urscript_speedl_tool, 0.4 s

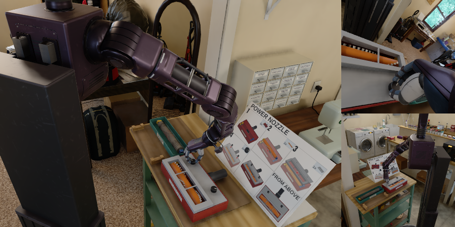R 128 778 814, 0 100 0, -98 0 18, 16, tips 13 25 104, 20 53 105, 4 54 104, -8 35 49, -18 34 45. Base. Camera 854, 2 56 83, 100 -4 0

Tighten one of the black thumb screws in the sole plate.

speedl(in_tool([-0.001, 0.001, -0.001, -0.01, -0.01, 2.07]), a=5)
rq_move(250)
set_thumb([-0.002, -0.003, 0.001])
set_index([0.000, 0.000, 0.000])
set_middle([0.000, -0.002, 0.000])
set_ring([0.000, 0.001, -0.003])
set_little([-0.001, 0.001, -0.002])
set_base([0.000, 0.000, 0.000])
